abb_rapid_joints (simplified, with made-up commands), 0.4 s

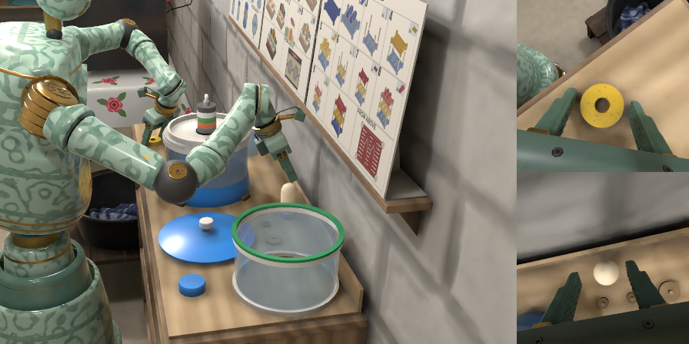R joints 73 34 -49 93 87 -116 -100, 639 -220 139, 43 1 -90, 0 -100 -1, 56. L joints 99 57 -112 124 121 -116 57, 349 310 25, -28 32 -91, 77 64 -1, 65. Torso joints 241. Base. Camera 222 -1633 848, 21 87 -44, 97 -23 2
T_ROB_R: MoveAbsJ [73.1,33.5,-48.5,93.3,86.9,-116.4,-99.9], v10, fine, tool0;
T_ROB_R: g_MoveTo 55.9;
T_ROB_L: MoveAbsJ [98.7,56.6,-111.8,123.8,121.2,-115.6,57.4], v10, fine, tool0;
T_ROB_L: g_MoveTo 64.5;
Set_torso [240.7];
Set_base [0.0,0.0,0.0];

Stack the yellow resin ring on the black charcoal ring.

T_ROB_L: MoveAbsJ [98.7,56.7,-111.8,124.0,120.9,-115.5,57.4], v10, fine, tool0;
T_ROB_L: g_MoveTo 42.5;
Set_base [0.1,0.1,0.0];
